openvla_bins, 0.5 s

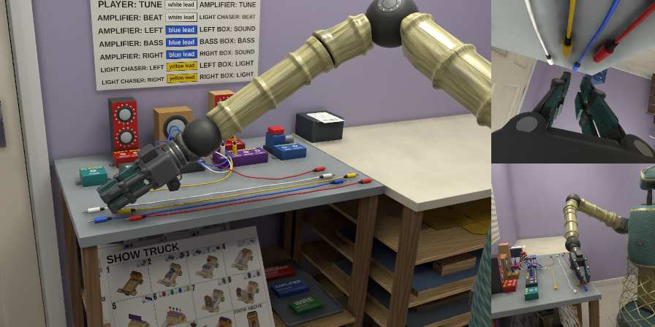R -282 71 1092, -81 56 -20, 42 32 -85, 20. Base. Camera 503, 3 -94 -34

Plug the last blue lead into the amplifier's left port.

119 144 131 128 130 128 45 128 128 128
